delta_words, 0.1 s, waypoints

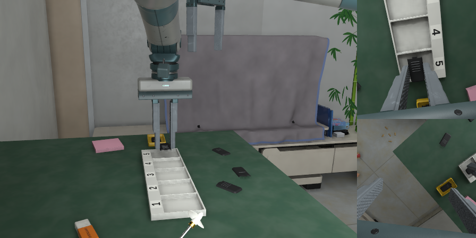R 81 35 966, 0 100 0, -61 0 -79, 128. L -33 268 774, 0 100 0, -99 0 -16, 27. Camera 307, 0 25 97, 100 -1 0

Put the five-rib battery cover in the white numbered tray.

R right 1 away 1 tipaway 0 L left 1 down 10 away 2 tipaway 0 close 6
